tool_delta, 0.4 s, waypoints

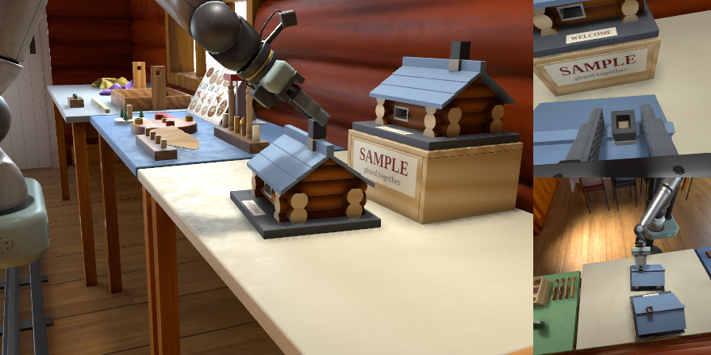R 85 130 926, 74 64 22, 29 -1 -96, 37. Base. Camera 317, 0 25 97, 100 -1 0

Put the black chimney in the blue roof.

R532501418500500500540 B500500500
